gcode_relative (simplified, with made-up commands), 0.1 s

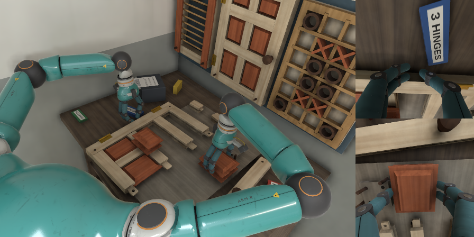R 460 -297 56, 0 0 -100, -91 42 0, 84, tips 0 -52 146, 12 50 147, -12 49 146. L 558 81 35, -8 -20 -98, 93 -38 0, 18, tips 0 18 146, 12 -17 147, -12 -17 146. Base. Camera -165 -346 742, 72 24 -65, 36 -93 6

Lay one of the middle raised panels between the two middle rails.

T1 G91 G1 X-1.2 Y3.5 Z5.1 A0.0 B0.0 C0.0 S69.7
